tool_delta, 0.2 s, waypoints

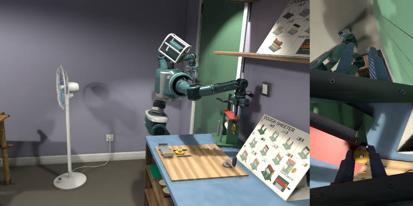R 542 424 1526, 0 100 0, 54 -1 -84, 25. L 364 312 2432, -1 100 0, 94 1 -34, 27. Base. Camera 630, 1 23 97, 100 -4 0

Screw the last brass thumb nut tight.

R500500498500501500511 L500499500 B500500500
